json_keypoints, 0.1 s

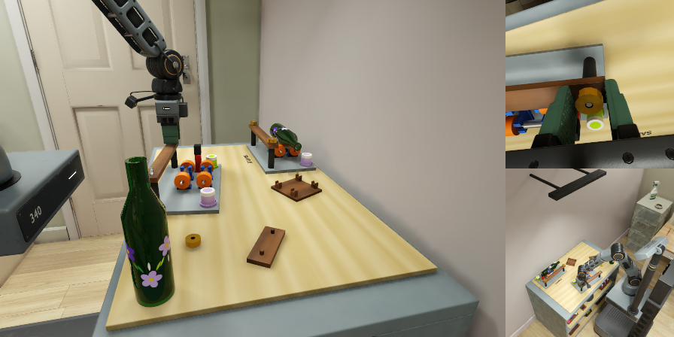R 397 247 110, 0 0 -100, 8 100 0, 32. Base. Camera 444 -528 317, 21 90 -37, 97 -22 1
{"arm": {"points": [396.8, 246.4, 230.4, 394.5, 220.6, 110.3, 398.7, 272.8, 110.5]}, "base": [0.0, 0.0, 0.000]}

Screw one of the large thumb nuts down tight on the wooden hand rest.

{"arm": {"points": [396.9, 246.6, 230.4, 402.9, 228.1, 110.3, 390.3, 265.4, 110.4]}, "base": [-0.1, 0.0, 0.000]}
